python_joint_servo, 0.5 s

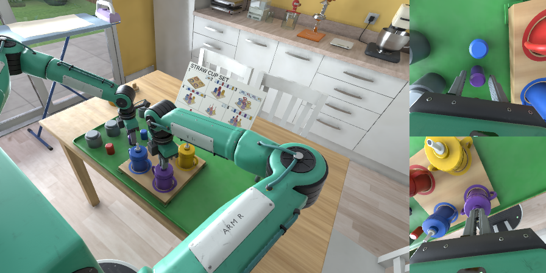R joints 104 16 -100 108 -80 80 -74, 470 28 140, 0 0 -100, -27 -96 0, 7. L joints 107 54 -123 110 94 -68 33, 542 299 42, 0 -1 -100, -34 -94 1, 48. Torso joints 512. Base. Camera 131 -329 721, 63 39 -67, 60 -80 10
right.servo_j([1.811, 0.274, -1.748, 1.892, -1.389, 1.391, -1.283])
right.gripper.move(0.007)
left.servo_j([1.871, 0.934, -2.150, 1.916, 1.633, -1.192, 0.572])
left.gripper.move(0.048)
torso.move(0.512)
base.move(0.000, 0.000, 0.000)

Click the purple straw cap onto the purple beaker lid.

right.servo_j([1.819, 0.273, -1.744, 1.890, -1.376, 1.403, -1.286])
right.gripper.move(0.024)
left.servo_j([1.894, 0.930, -2.165, 1.921, 1.647, -1.189, 0.573])
left.gripper.move(0.016)
torso.move(0.513)
